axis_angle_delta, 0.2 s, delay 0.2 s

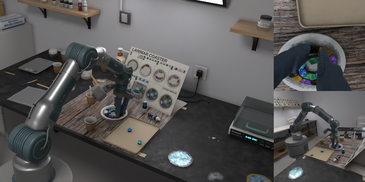R 613 -190 30, -9 6 -99, -82 56 11, 19. Base. Camera -878 -606 1034, 85 18 -49, 24 -97 5

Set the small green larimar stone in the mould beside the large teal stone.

position: 0.1 0.0 -0.4; gripper: 1.7
base: 0.0 0.0 0.0
